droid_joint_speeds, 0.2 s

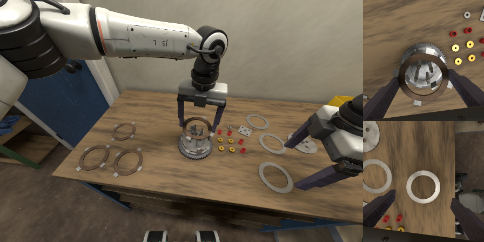R joints 105 84 -92 132 -80 99 -21, 312 -338 113, 0 -1 -100, -94 34 0, 121. L joints 112 -1 -106 76 -65 81 -122, 450 -59 125, 0 0 -100, -24 -97 0, 107. Torso joints 306. Base. Head 0 46. Camera 151 0 456, 70 0 -72, 0 -100 0

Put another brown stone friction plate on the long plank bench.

[0.00, 0.00, 0.00, 0.00, 0.00, 0.00, 0.00, 0.05, 0.01, 0.00, 0.01, -0.01, 0.01, 0.02, 0.00, 0.24, 0.000, 0.000, 0.000, 0.00, 0.00, 0.00]
